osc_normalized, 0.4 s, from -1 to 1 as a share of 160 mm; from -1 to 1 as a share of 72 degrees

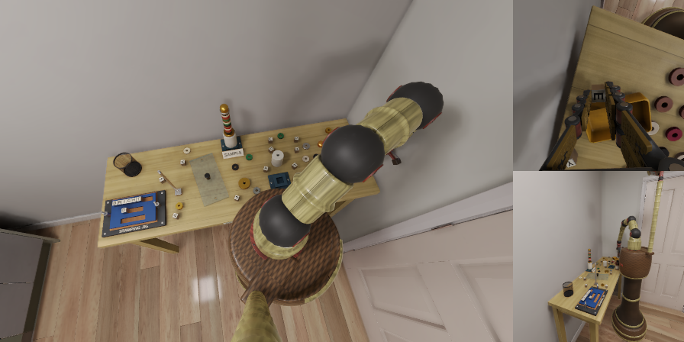R -123 -619 68, 1 1 -100, 35 94 1, 21. Camera 5 130 1068, 27 -34 -90, -79 -62 0

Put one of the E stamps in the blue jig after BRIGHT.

[0.348, 0.302, 0.275, 0.000, 0.000, 0.000, 0.79]
